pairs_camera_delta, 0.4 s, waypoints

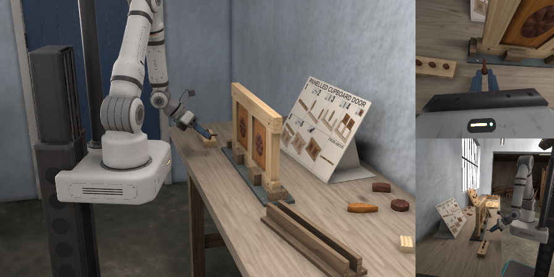R -6 -14 2018, 75 61 26, 26 9 -96, 13. Base. Camera 739, -2 -94 -33

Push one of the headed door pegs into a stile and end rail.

position x=+43 y=+18 z=-1 rotation rx=-5.7 ry=+3.6 rz=-4.4 grip=-13 | base forward=+0 left=+0 turn_left=+0.0
